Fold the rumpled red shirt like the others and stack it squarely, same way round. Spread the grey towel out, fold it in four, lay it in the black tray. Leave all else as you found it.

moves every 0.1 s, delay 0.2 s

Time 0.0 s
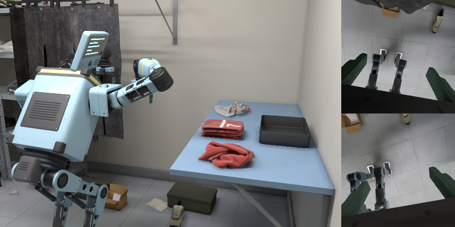C514 R455601710499600500593500463110e488557641 L393588766500600500593500463110e323559784

hold
B500500498
B500500493
B500500486
B500500478
B500500471
B500500465
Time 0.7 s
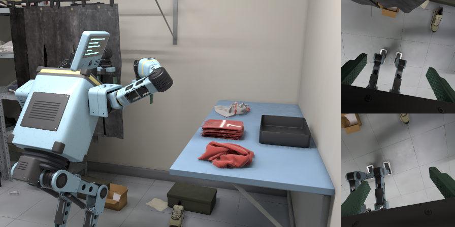C514 R457601706499600500591500459110e487557635 L397588764500600500592500460110e328559785

B500500459
B500500452
B500500446
B500500441
B500500437
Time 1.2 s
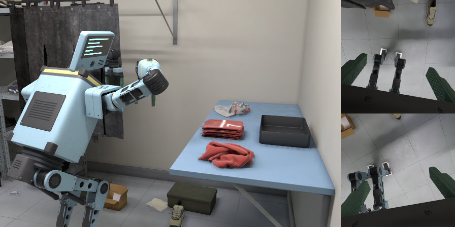C514 R462601688499600500583501445110e480557613 L413588755499600500584500445110e348559787

B500500432
B500500428
B500500424
B500500422
B500500420
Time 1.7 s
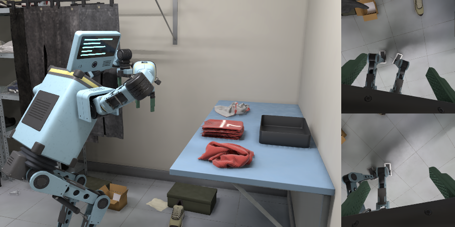C514 R463601657499600500566501425110e461557581 L433588735499600500566500425110e379559783

B500500418
B500500417
B500500417
B500500417
B500500418
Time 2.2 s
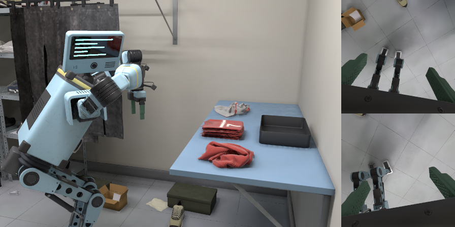C514 R455601622500600501539501408110e429557550 L450588706499600500540500408110e414559768

B500500419
B500500421
B500500424
B500500428
B500500431
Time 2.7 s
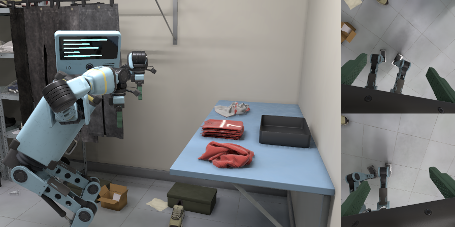C514 R436601593500600501510501400110e390557532 L457588673500600500510500401110e441559744

B500500435
B500500440
B500500446
B500500451
B500500457
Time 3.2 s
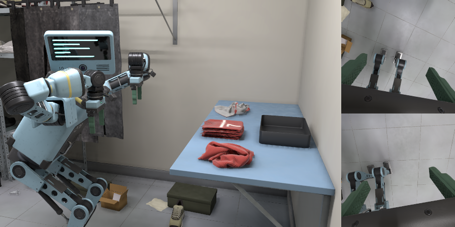C514 R416601574500600501486501401110e356557526 L456588647500600501486500401110e457559720

B500500464
B500500471
B500500477
B500500484
B500500491
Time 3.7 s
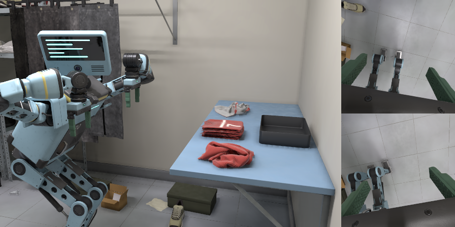C514 R404601566500600501474501404110e340557526 L452588634500600501474500403110e462559707

B502500498
B508500500
B517500500
B527501500
B536501500
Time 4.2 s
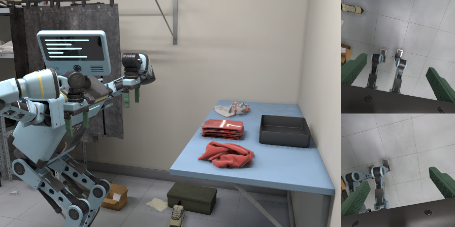C514 R403601565500600500471500404110e337557526 L453588632500600500472500404110e465559703

B545501499
B552501499
B557502499
B562502499
B565502499
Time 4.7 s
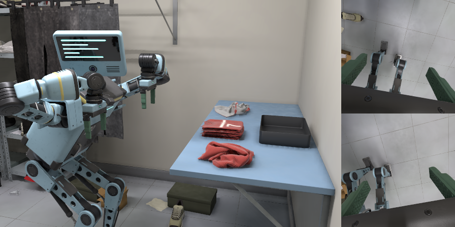C514 R429601557500600501471501404110e363557519 L479588624500600500472500404110e491559696

B568501499
B568501499
B567502499
B565502499
B562502500
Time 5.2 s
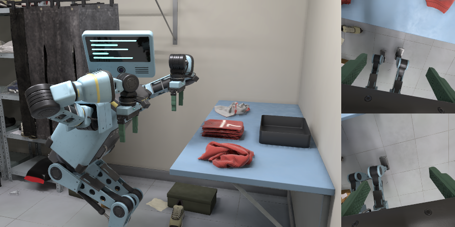C514 R465601547500600501471501404110e398557509 L515588614500600500471500404110e527559685

B557501500
B551501499
B544501499
B537501500
B528501500
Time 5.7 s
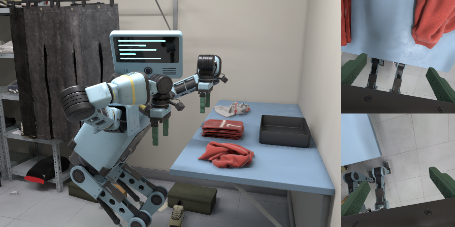C514 R494601539500600501471500404110e427557501 L544588605500600500471500404110e556559677

B518500500
B508500500
hold
hold
hold
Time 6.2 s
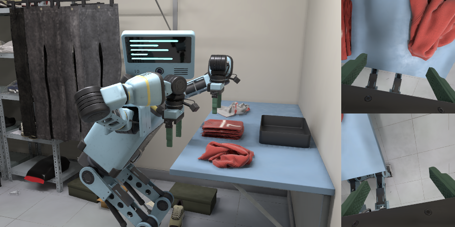C514 R502601537500600501471500404110e435557499 L552588603500600500471500404110e564559674

hold
hold
hold
hold
R500498500 L500498500
R500492500e500495499 L500492500e501501496
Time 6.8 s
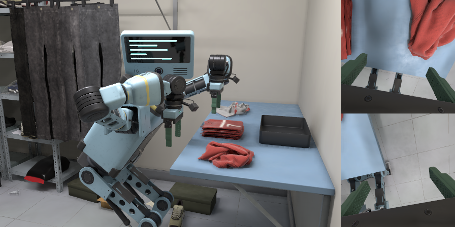C514 R502601537500600501471500404110e435557499 L552588603500600500471500404110e564559674

R499485500e500488499 L499485500e501499494
R499480500e499481500 L499479500e500493495
R500476500e499477502 L499475500500500499500e498488495
R500474500500500499500e498477503 L500474500e497486495
R500478500e498479502 L500478500e498486497
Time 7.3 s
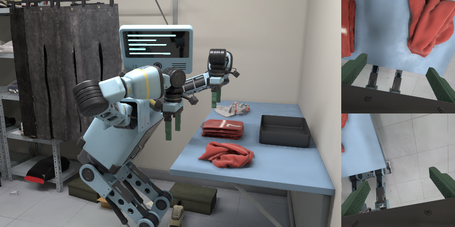C514 R501592537500600501471500404110e435549499 L552579603500600500471500404110e564556672

R500480500e499479501 L500480500e498484498
R500478500e500477502 L500479500e497481499
R500478500e499477502 L500479500e497480500
R500478500e499477502 L500478500e496479500
R500479500e499478502 L500479500e496479501
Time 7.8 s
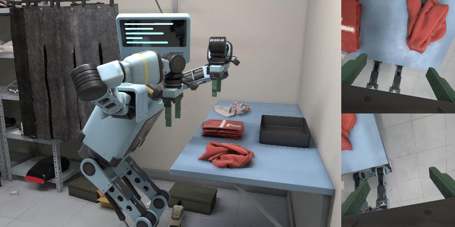C514 R501580537501600501471501404110e434537500 L552567603501600500471500404110e562547671

R500481500e499479502 L500480500e497480501
R500481500e499479501 L500481500e497481501
R500479500e499477502 L500479500e497479501
R500480500e499476502 L500480500e496480501
R500484500e500477501 L501484500e497482502
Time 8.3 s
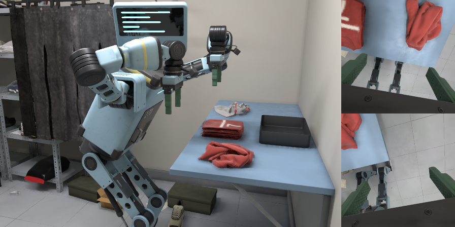C514 R501568537501600501471501404110e433525501 L552555603501600500471500404110e560535671

R501490499500500501500e501482500 L501491500e499487502
R501497499 L501498500500500501500
hold
R500500500
hold
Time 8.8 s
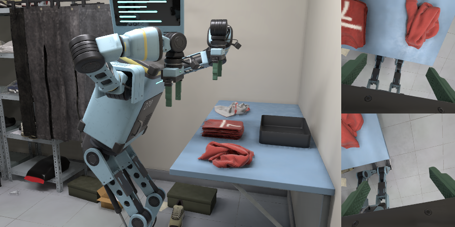C514 R502564537499600501471500404110e434518501 L552551603499600500471500404110e560530672

L500499500
hold
L503502504500503499500e501498506
L505504509499506499493e503498513
L508506515499510499500e504497520
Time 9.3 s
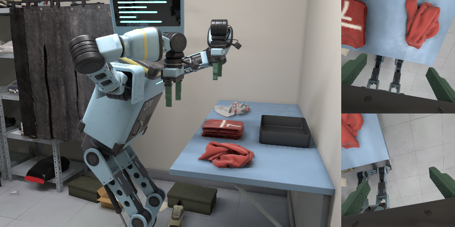C514 R502564537500600501471501404110e433518501 L552551603500600500470500404110e560530672

L511508519499513499490e505498526
L512508520498514499500e504497529
L512509519498514499496e503497529
L512510520498514498500e502498529
L511508520498514498495e501498529
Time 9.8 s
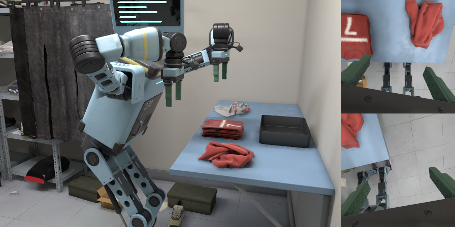C514 R502564537500600501471501404110e434518501 L558556613502600497448499415094e562529686

L511509520499515499500e500499527
L512508519499515499496e498497528
L512509519498515499500
L511509520498515498495
L512509520498514498500
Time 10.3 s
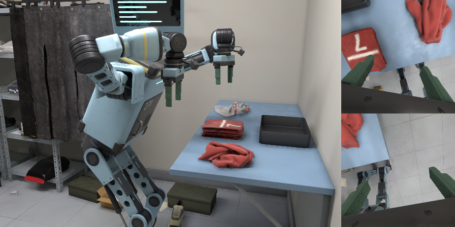C514 R502564537500600501471501404110e433518501 L564561624503600493426497433085e562529702

L512509520498514499496
L511509520498515499500
L511510520499515498495
L511510519499514498500
L512509519498514498495
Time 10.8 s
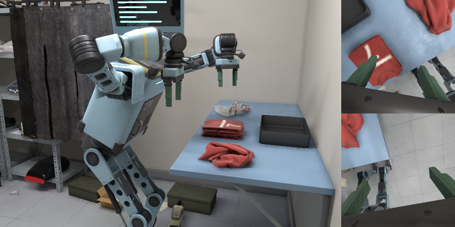C514 R502564537500600501471501404110e433518501 L571566635503599488410498456071e562537714

L512509520498514499500e495509522
L511509520499514499496
L511510520499514499500
L511510519499514498500
L509507516499511498500
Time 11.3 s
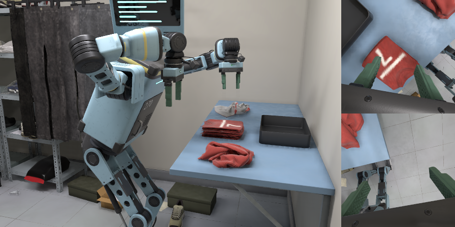C514 R502564537500600501471501404110e433518501 L577572646502599484402499482062e560543726

L506504511499507499500
L503502505499504500500
L501501501500501500497
hold
hold
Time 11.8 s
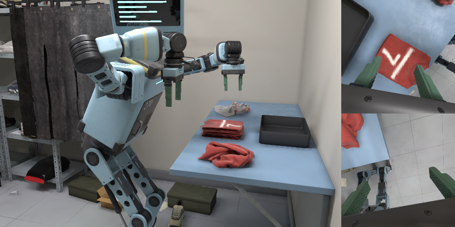C514 R502564537500600501471501404110e433518501 L580574651501598482400500494059e558546730

hold
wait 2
R500500501501501500500
R500501503504503500500
R500502506507504499500
R500502508509506499500e495507498
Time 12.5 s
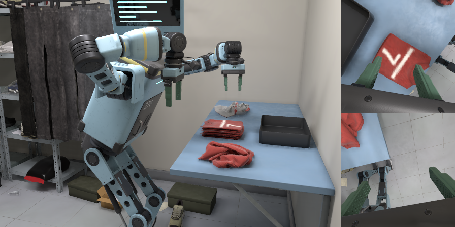C514 R502564537500600503469503405110e433518501 L580574651501598483400500494059e558545730

R501502511511508499500e493507498
R502501513514510499500e493511496
R503500515518511499500e492514495
R504498518520513499500e492516495
R505496520522515500500e492520494
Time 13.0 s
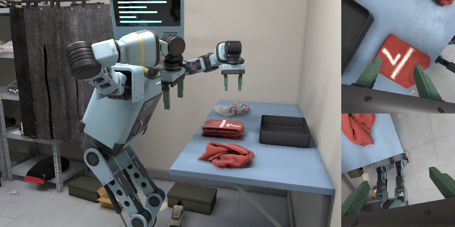C514 R502564544504596527454526415110e430524499 L580574651501598483400500494059e558545730

R507493521525516502500e493521494
R510488521529516503500e494522494
R512484521531517504500e494527493
R514479520533518506500e496529493
R516475517535518508500e498530494
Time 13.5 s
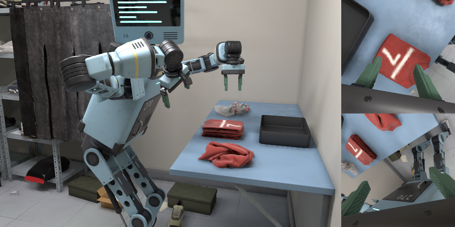C514 R507559555516572567432557455110e426535496 L580574651501598483400500494059e558546730

R519471514538517510500e500533494
R522468509540516513500
R525466504542514517500
R528466499543512520500e513535495
R531468494544509523500e518537497
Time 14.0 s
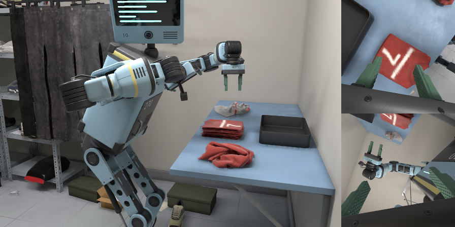C514 R518542561531517593414547520110e428552493 L580574651501598483400500494059e558545730

R535472490545506526500e521534498
R539479488544503529500e523529499
R543487490543500532500e529530501
R547494492543497535500e533526503
R555507495542496538500e535524504
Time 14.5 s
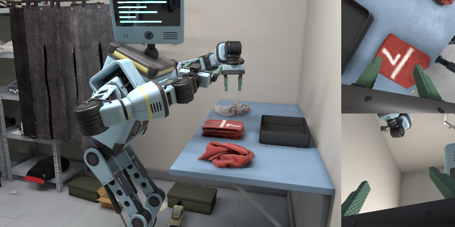C514 R538529555547463580412469537110e440570492 L580574651501598483400500494059e558546730

R563523500538496540500e540524507
R566539506532498541500e540521509
R564554513525500541500e539518511
R558565521519501540500e538517513
R549570528513500540500e537514515
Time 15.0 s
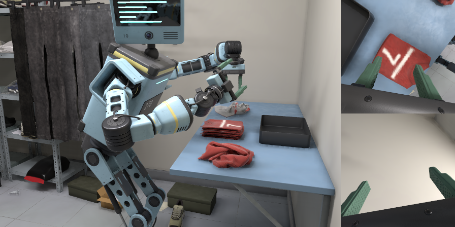C514 R571545557575463555462408489110e461581496 L580574651501598483400500494059e558546730

R542576535509498542500e539510517
R533573537506498540500e538506517
R524567537503498538500e538500517
R517561535500499537500e538495518
R510554532498500535500e538489519
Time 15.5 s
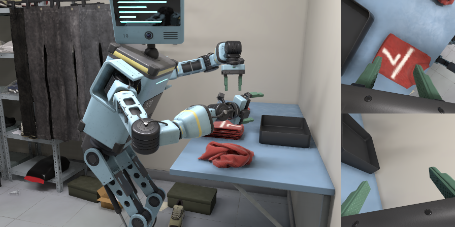C514 R591579573583508555528408473110e478586503 L580574651501598483400500494059e558546730

R505547528495500533500e536485519
R500542523493501531500e534482520
R495537518491502530500e532479520
R491531512489503527500e529478520
R489525508488503525500e526478520
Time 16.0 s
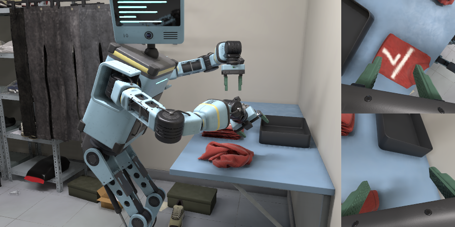C514 R594606589561559553577441477110e498580513 L580574651501598483400500494059e558545730

R488519504488504523500e524477520
R487515500488504521500e521478519
R486510497487504518500e518479519
R487506495487505516500e515480518
R488502493488505514500e514481517
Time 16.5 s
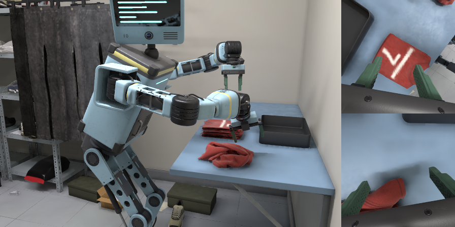C514 R587618592527591530596478480110e513566526 L580574651501598483400500494059e558546730

R489500493488505513500e511483516
R491498493489504511500e509485515
R492496493491504509500e508486513
R493497493492504507500e506489510
R494496494493503505500e505490509
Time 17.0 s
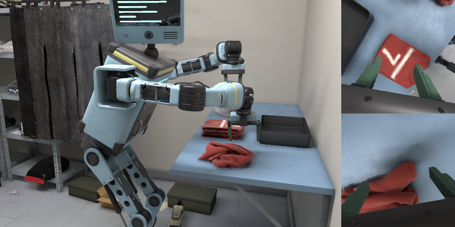C514 R581618589507599509597496475110e519557534 L580574651501598483400500494059e558546730

R495496496495502504500
R497497497496501503500
R499499499498501502500
R500499500
R500500500
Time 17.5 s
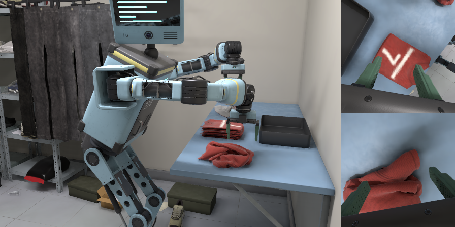C514 R579617586500600500596500471110e521554537 L580574651501598483400500494059e558545730

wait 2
R500503500500500500493
R500507500500500500477
R500512499
R501514499499500500478
R501516499
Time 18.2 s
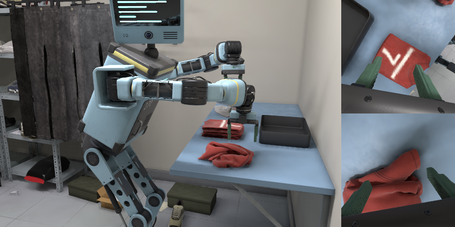C514 R579619586500600500596500471088e521555537 L580574651501598483400500494059e558545730

R500516500500500500484
R500516499
R500515498500500499491e500505500
R500512499e500503500
R501508499e500503500
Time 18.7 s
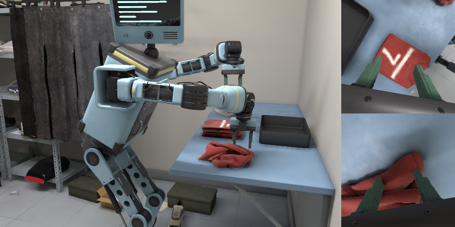C514 R579628586500600500596500471052e521560538 L580574651501598483400500494059e558545730

R500505499
R500501500
hold
hold
hold
R500502500
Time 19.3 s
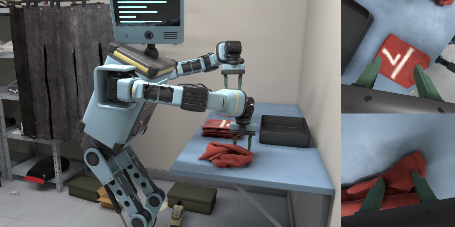C514 R579631586500600500596499471050e521560538 L580574651501598483400500494059e558546730

R500504500
R500506500
R500506500
R500506500500499500500
R500505500
R500506500
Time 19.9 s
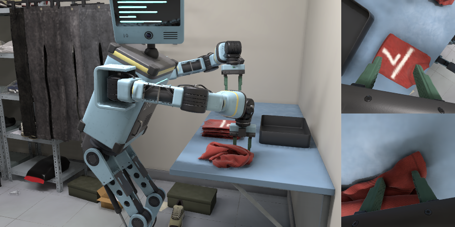C514 R579633586500600500596500471050e521562538 L580574651501598483400500494059e558546730

R500506500
R500500500
hold
hold
hold
